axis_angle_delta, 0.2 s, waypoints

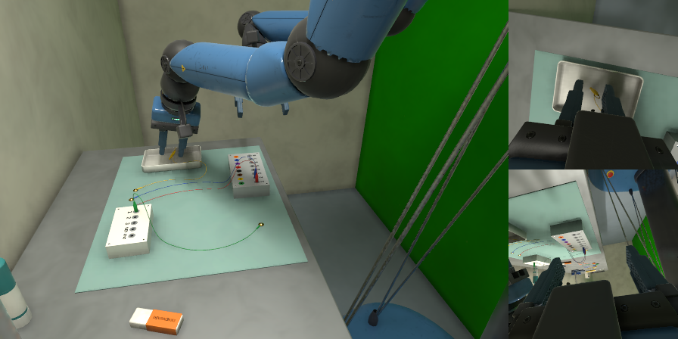R 466 -60 107, -48 53 -69, -74 -67 0, 94. L 611 95 33, 38 -8 -92, -69 -69 -23, 31. Base. Camera 54 569 374, 50 -71 -49, -82 -57 -1

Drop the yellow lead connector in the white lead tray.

right position: 0.0 0.0 0.0; rotation: 0.86 -0.51 0.01 0.3
left position: -0.3 0.1 1.0; gripper: 3.0
base: 0.0 0.0 0.0
